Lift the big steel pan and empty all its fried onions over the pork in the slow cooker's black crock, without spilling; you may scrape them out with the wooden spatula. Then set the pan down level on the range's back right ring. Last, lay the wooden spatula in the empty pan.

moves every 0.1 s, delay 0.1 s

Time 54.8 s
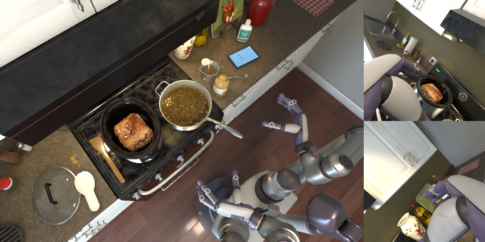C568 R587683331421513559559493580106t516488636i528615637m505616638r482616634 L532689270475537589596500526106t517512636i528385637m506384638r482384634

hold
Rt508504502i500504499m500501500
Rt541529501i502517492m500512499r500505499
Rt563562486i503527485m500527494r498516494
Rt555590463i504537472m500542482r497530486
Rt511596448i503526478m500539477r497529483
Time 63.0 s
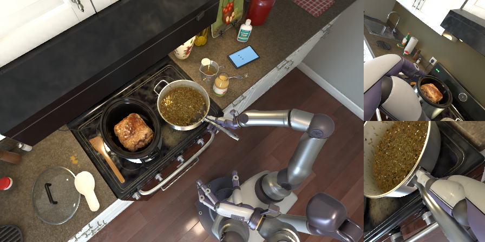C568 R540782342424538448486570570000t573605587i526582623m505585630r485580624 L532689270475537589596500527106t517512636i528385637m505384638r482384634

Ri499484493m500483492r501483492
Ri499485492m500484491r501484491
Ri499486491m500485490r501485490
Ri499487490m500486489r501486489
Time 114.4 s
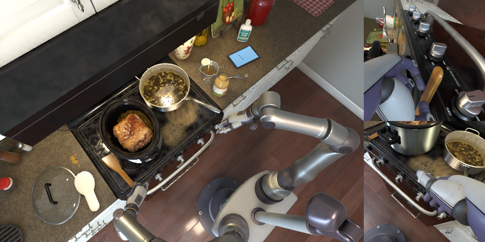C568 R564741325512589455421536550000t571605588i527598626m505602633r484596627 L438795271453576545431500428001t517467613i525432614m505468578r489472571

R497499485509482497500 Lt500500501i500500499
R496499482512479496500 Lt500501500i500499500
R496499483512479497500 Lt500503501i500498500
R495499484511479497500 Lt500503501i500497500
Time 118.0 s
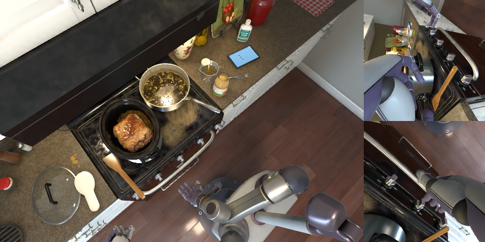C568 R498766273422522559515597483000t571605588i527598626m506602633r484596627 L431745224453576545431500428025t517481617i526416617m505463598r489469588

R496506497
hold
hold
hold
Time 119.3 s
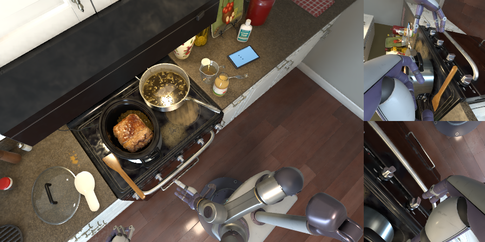C568 R495769272419521554518598488106t521491637i528613638m506616638r483613634 L431745224453576545431500428025t517481617i526416617m505463598r489469588

R487507488t497510500i499492500m500491500r501491500
R475514477500501500500t499515501i499487500m500488500r501489500
R471518473t499512500i499488500m500488500r501489500
R470518472500501501500t500512500i499488500m500488500r501489500
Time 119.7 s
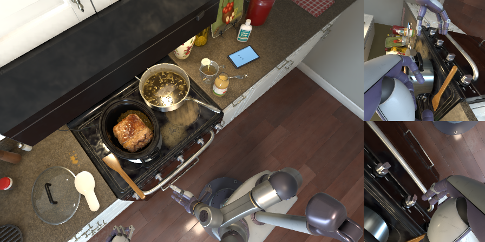C568 R488773265419521555518598488087t517501637i527603638m505606638r483605634 L431745224453576545431500428025t517481617i526416617m506463598r489469588

R470518472t500512500i499488500m500488500r501489500
R471518472500500500500t500513500i499488500m500488500r501489500
R471518474500501500500t500511500i499488500m500488500r501489500
R472518477t500508500i500495500m500488500r501489500
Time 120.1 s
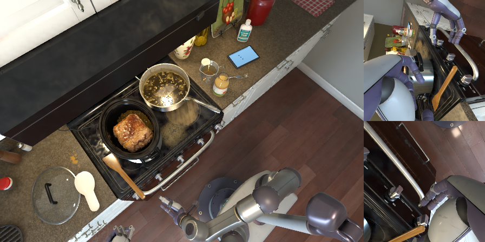C568 R475781253420521556518598488058t517516637i526588638m506591638r485591634 L431745224453576545431500428025t517481617i526416617m505463598r489469588

R475519484t500502500i500495500m500495500r500495500
R479519491t500502500i500496500m500496500r500496500
R481521499m500499500
R485520505t500509498i500494499m500496499
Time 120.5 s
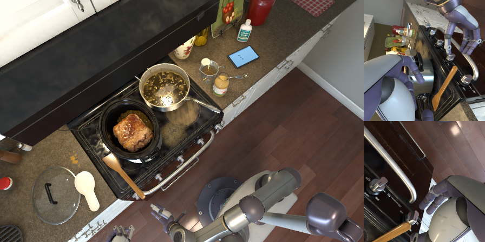C568 R464789248421521557517598488045t517521637i525581638m505583638r485583634 L431745224453576545431500428025t517481617i526416617m506463598r489469588

R491512505t500502500i500499500m500499500
R497504502500500500500t500499500i500501500
hold
hold
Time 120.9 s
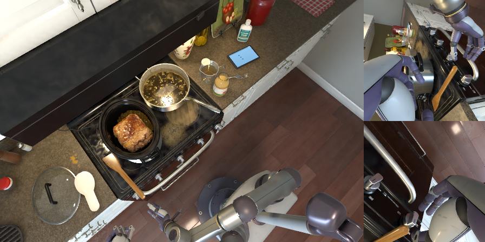C568 R461794249421521557517598488040t517523637i525580638m505581638r485582634 L431745224453576545431500428025t517481617i526416617m505463598r489469588

R492500508
R484500515
R480501518 L499500500
R480500517
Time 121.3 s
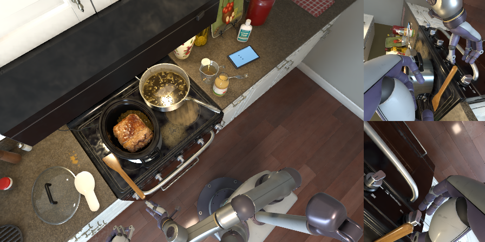C568 R456794253421521557517598488042t517522637i525581638m505581638r485582634 L431745224453576545431500428025t517481617i526416617m505463598r489469588

R480501518
R481500518
R480501517
R482501516
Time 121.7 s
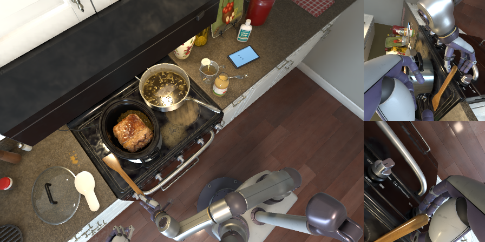C568 R448794262421521557517598488042t517522637i525581638m506581638r485582634 L431745224453576545431500428025t517481617i526416617m505463598r489469588

R489500509
R496500503
hold
hold
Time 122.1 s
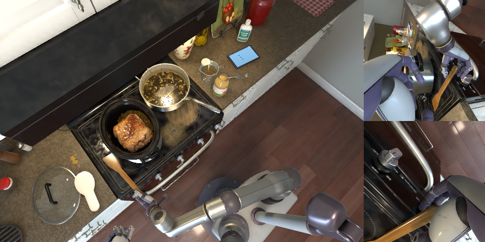C568 R444794265421521557517598488042t517522637i525581638m506581638r485582634 L431745224453576545431500428025t517481617i526416617m505463598r489469588

Rt500502500i500497500m500497500r500496500
Rt500505500i500495500m500495500r501494500
Rm500495500r501494500
Rt500504500i500495500m500495500r501494500
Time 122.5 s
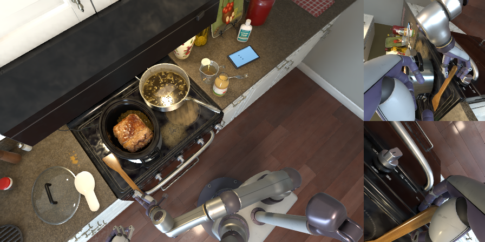C568 R444794265421521557517598488034t517526637i525576638m506577638r486576634 L431745224453576545431500428025t517481617i526416617m506463598r489469588

Rt500504500i500495500m500495500r501494500
Ri500495500m500495500r501494499
Rt500504500i500495500m500495500r501494499
Rt500504500i500495500m500495500r501494500
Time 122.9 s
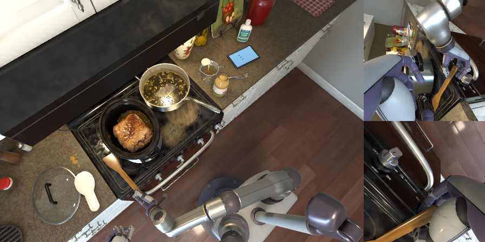C568 R444794265421521557517598488024t517530637i524570638m505571638r487569634 L431745224453576545431500428025t517481617i526416617m506463598r489469588

Rt500504500i500495500m500495500
Rt500504500i500495500m500495500r500496500
Rt500504500i500495500m500495500r500495500
Rt500505500i500495500m500495500r500495500
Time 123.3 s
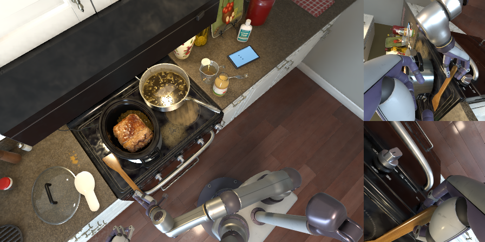C568 R444794265421521557517598488013t517535637i524564638m505564638r487563634 L431745224453576545431500428025t517481617i526416617m506463598r489469588

Rt499505500i500495500m500495500r500495500
Rt499505500i500495500m500495500r500495500
Rt500505500i499495500m500495500
Rt501511496i500494497m500497498r500497500
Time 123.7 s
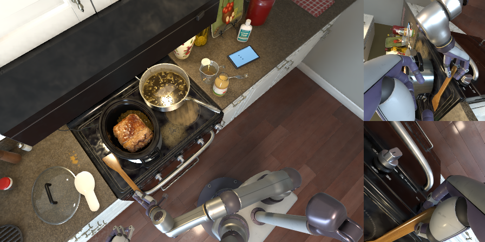C568 R444794265421521557517598488005t516538638i523560639m506560639r488557634 L431745224453576545431500428025t517481617i526416617m505463598r489469588

Rt503523491i499488494m500494496
Rt504532485i499483491m500491494
Rt504530486
Ri498480492m500489495r500499500
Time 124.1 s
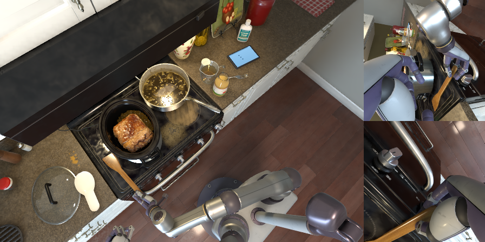C568 R444794265421521557517598488002t517542636i523560638m505560638r488555634 L431745224453576545431500428025t517481617i526416617m505463598r489469588

Rt503528487i498480491m500489494
hold
hold
R502493498501500501500
R504486496
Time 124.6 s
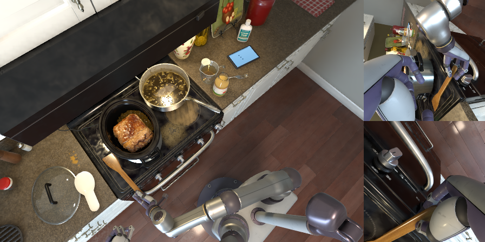C568 R444794265421521557517598488002t517542636i523560638m505560638r488555634 L431745224453576545431500428025t517481617i526416617m505463598r489469588

R505483495502500502500
R506485495503500503500
R509483491503500504500
R511483488504500504500
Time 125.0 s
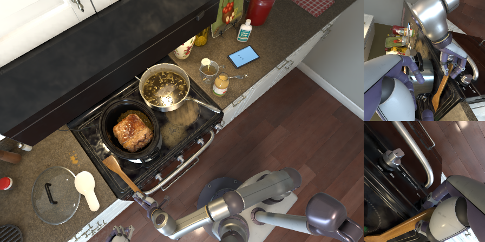C568 R446787263420516558513599491002t517541636i523559638m505560638r488555634 L431745224453576545431500428025t517481617i526416617m506463598r489469588

R514481486505500505500
R516479485506500506500
R517475484505500505500
R517472484504500504500
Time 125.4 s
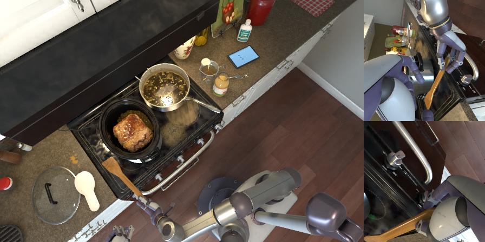C568 R452778256419505558506600499002t517541636i523559638m506560638r488554634 L431745224453576545431500428025t517481617i526416617m506463598r489469588

R516467484503500503500
R514467486
R509476491
hold
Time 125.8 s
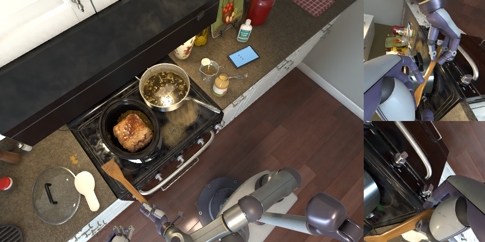C568 R459764249419501558502600502002t517541636i523559638m506560637r488554634 L431745224453576545431500428025t517481617i526416617m506463598r489469588

hold
hold
hold
R507486508505501504500
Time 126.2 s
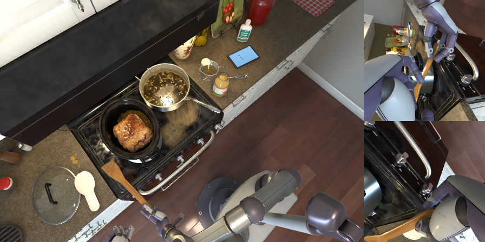C568 R459763249419501558503600502002t517541636i523559638m505560637r488554634 L431745224453576545431500428025t517481617i526416617m506463598r489469588

R515471515509501508500
R518467518509500509500
R518469520508500509500
R517473523507501507500
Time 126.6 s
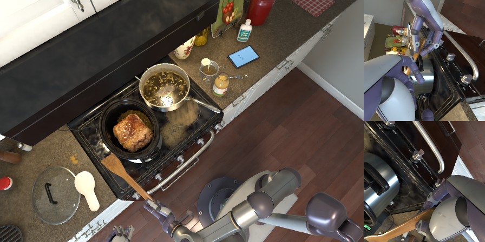C568 R466749256420483558490598515002t517541636i523559638m506559637r488554634 L431745224453576545431500428025t517481617i526416617m505463598r489469588

R516476528505502505500
R515481534502504503500
R514486540499505501500
R513490542497505499500
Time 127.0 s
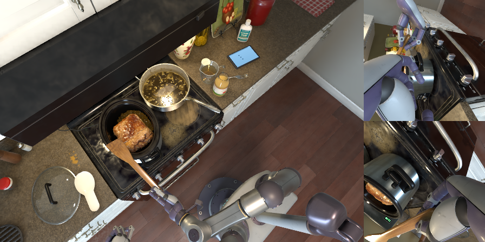C568 R474740271424477561487597519002t517541636i523559638m506559637r488554634 L431745224453576545431500428025t517481617i526416617m505463598r489469588

R513492545496505498500
R514493546496506497500
R513493546495506497500
R513493546495506497500
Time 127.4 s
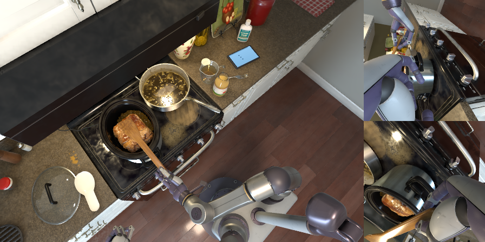C568 R480737291428485568491599513002t517541636i523559638m506559637r488554634 L431745224453576545431500428025t517481617i526416617m505463598r489469588

R513494547496505497500
R514494546496505498500
R513496546495506498500
R513499546495506498500
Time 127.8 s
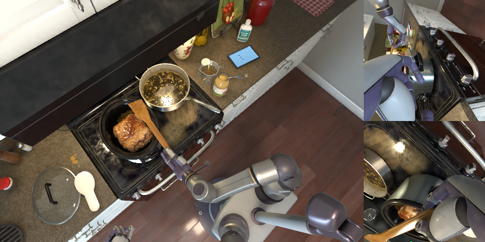C568 R487735312433492574496600507002t517541636i523559638m505559637r488554634 L431745224453576545431500428025t517481617i526416617m506463598r489469588

R513502547496506498500
R514505546496506497500
R513506546495506497500
R513506546495506498500
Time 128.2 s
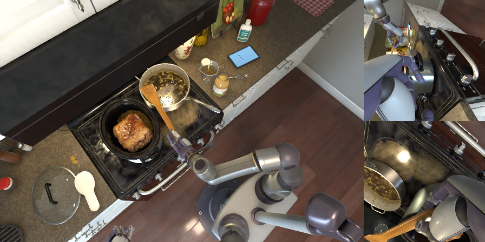C568 R493737333440500580500600500002t517541636i523559638m505559637r488554634 L431745224453576545431500428025t517481617i526416617m506463598r489469588

R513507546496505498500
R512508545496505498500
R510509542495505497500
R507512538495504497500
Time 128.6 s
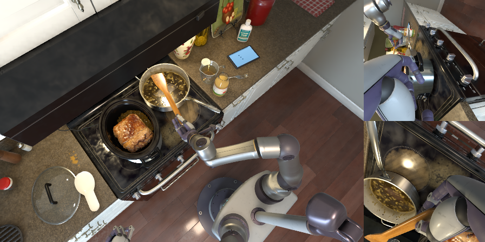C568 R499741352447508584503600492002t517541636i523559638m506559637r488554634 L431745224453576545431500428025t517481617i526416617m506463598r489469588

R503516532495503497500
R498519527494502497500
R495520523494501497500
R493522520494500497500
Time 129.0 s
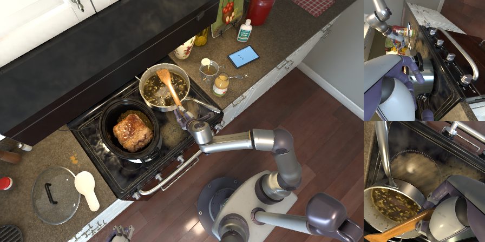C568 R499750365450518584508598483002t517541636i523559638m505559637r488554634 L431745224453576545431500428025t517481617i526416617m506463598r489469588

R492524518493500497500
R492523516493500497500
R492522515494500498500
R494520513495500498500
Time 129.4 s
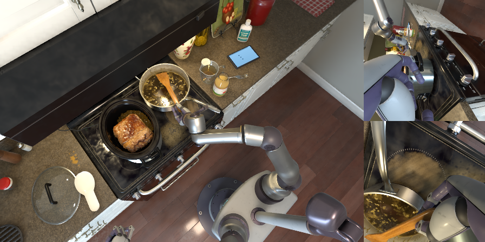C568 R496760372451529582512596473002t517541636i523559638m506559637r488554634 L431745224453576545431500428025t517481617i526416617m506463598r489469588

R496518509496500498500
R498515505497500498500
R498514503497500498500
R499513501498500499500
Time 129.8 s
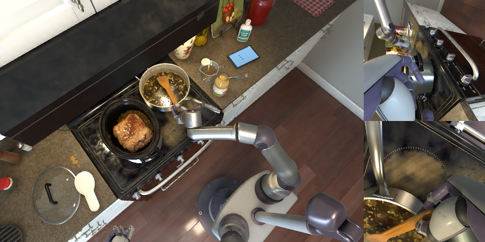C568 R495768375452535580514593467002t517541636i523559638m505559637r488554634 L431745224453576545431500428025t517481617i526416617m505463598r489469588

R500512500498500499500
R500507500
hold
hold
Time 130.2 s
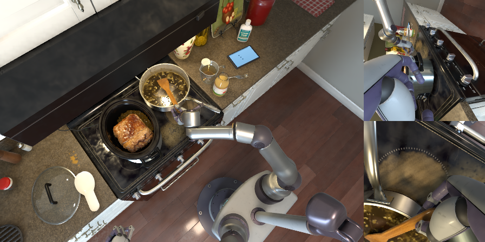C568 R494771375452537579515593466002t517541636i523559638m506559637r488554634 L431745224453576545431500428025t517481617i526416617m505463598r489469588

Rt503522492i499486494m500492497
Rt501508498i500495498m500497499
Rt500499500i500501500m500501500r500501500
Ri500502500m500502500r500502500
Rt500499499i500502500m500502499r500503500
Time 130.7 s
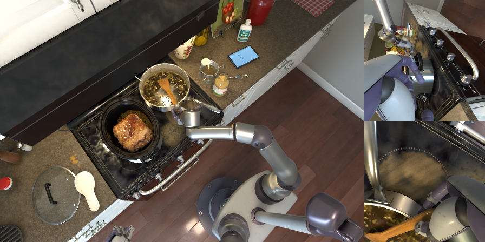C568 R494771375452537579515593466006t517539637i523561638m506561638r488555634 L431745224453576545431500428025t517481617i526416617m506463598r489469588

Rt500499500i500502500m500502500r500503500
Rt500495500i501506500m500506500r499507500
Rt500490500i501513499m500511500r499512500
Rt500485500i501516500m500513500r499517500
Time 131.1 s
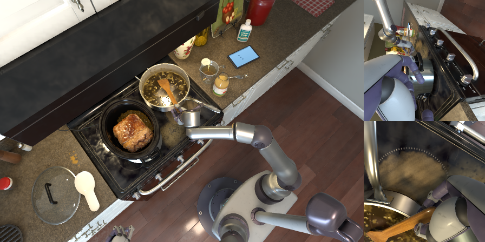C568 R494771375452537579515593466017t517534636i524568638m506567638r487563634 L431745224453576545431500428025t517481617i526416617m506463598r489469588

Rt500483500i502516500m500514500r498517500
Rt500486500i501513500m500515500r498519500
Rm500512500r499512500
Rm500507500r499508500
